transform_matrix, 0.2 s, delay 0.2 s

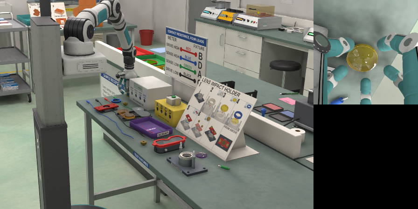R 464 484 26, -1 0 -100, 47 88 0, 61, tips 0 -40 146, 38 -13 146, 22 31 146, -23 31 146, -36 -12 146. Base. Camera -374 -2093 861, 35 88 -32, 93 -36 2
matrix: -0.883 0.469 -0.007 0.464 0.469 0.883 -0.001 0.484 0.006 -0.004 -1.000 0.026; gripper: 0.061; thumb: 0.000 -0.040 0.146; index: 0.038 -0.013 0.146; middle: 0.022 0.031 0.146; ring: -0.023 0.031 0.146; little: -0.036 -0.012 0.146
base: 0.000 0.000 0.000

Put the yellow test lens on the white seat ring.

matrix: -0.884 0.468 -0.004 0.465 0.468 0.884 0.001 0.483 0.004 -0.001 -1.000 0.013; gripper: 0.062; thumb: 0.000 -0.038 0.146; index: 0.036 -0.012 0.147; middle: 0.023 0.032 0.146; ring: -0.022 0.032 0.146; little: -0.037 -0.012 0.146
